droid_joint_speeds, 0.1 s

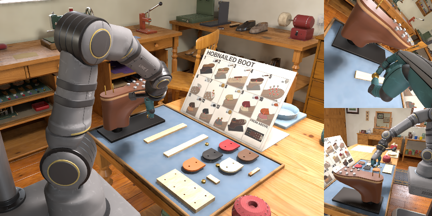R joints 39 8 55 122 37 32 -74, 416 175 133, 0 -1 -100, 50 87 -1, 3, tips 15 28 90, 16 49 91, 5 37 56. Torso joints 501. Base. Camera -140 -553 609, 58 69 -43, 76 -64 -1

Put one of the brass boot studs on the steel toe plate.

[-0.88, 0.40, -0.41, -0.89, -1.02, 0.20, 1.28, 0.99, 0.000, 0.000, 0.000, 0.000, 0.000, 0.000, 0.000, 0.000, 0.000, 0.000, 0.000, 0.000, 0.00]
